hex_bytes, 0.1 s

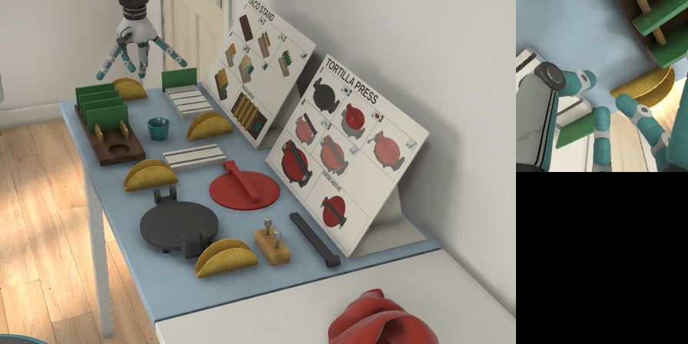R -295 794 1841, 1 100 4, -38 -4 93, 29, tips 0 -23 147, 113 -37 129, 13 18 147, -13 18 146, -113 -37 129. Base. Camera 921, 1 51 86, 100 -3 0

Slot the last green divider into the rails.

7118C48167FD81A801D06800800800800800800800800800800800800800800800800800800
